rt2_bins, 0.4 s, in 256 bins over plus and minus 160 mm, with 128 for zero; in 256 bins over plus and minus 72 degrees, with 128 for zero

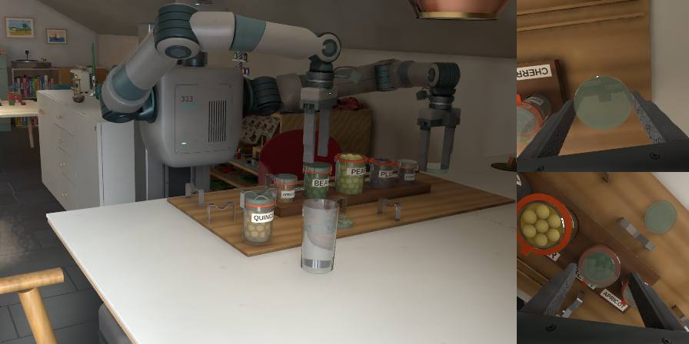R 554 106 888, 0 0 -100, 53 -85 0, 83. L 544 543 819, 0 0 -100, -4 100 0, 87. Base. Camera 1633 -708 1171, -83 50 -24, 51 86 3

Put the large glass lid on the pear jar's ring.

0 131 68 127 128 128 152 169 129 67 164 128 128 127 101 128 128 128
